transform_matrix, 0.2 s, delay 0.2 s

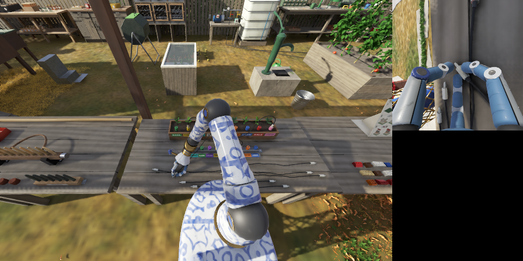R 321 280 23, -52 47 -71, 54 -46 -71, 16, tips 0 -16 147, 14 8 146, -14 8 146. Base. Head 0 51. Camera 16 151 826, 63 0 -78, 0 -100 0
matrix: 0.661 0.536 -0.525 0.321 0.750 -0.464 0.471 0.280 0.009 -0.705 -0.709 0.023; gripper: 0.016; thumb: 0.000 -0.016 0.147; index: 0.014 0.008 0.146; middle: -0.014 0.008 0.146
base: 0.000 0.000 0.000
head: -0.005 0.893

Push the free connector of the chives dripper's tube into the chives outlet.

matrix: 0.661 0.538 -0.524 0.320 0.751 -0.464 0.470 0.280 0.010 -0.704 -0.710 0.012; gripper: 0.017; index: 0.014 0.009 0.147; middle: -0.014 0.009 0.147
head: -0.004 0.893
